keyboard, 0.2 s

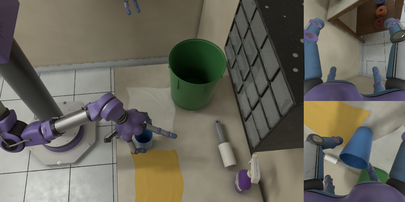R -38 1131 449, 48 87 -10, 22 0 98, 91, tips 0 -55 179, 146 0 157, 0 55 179, -140 0 163. L -55 1115 1243, 48 58 -66, -79 -5 -61, 195, tips 0 110 179, 110 0 179, 0 -110 179, -110 0 179. Camera 1214, -1 87 49, 100 1 0

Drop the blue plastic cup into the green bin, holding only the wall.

R> d1 f2
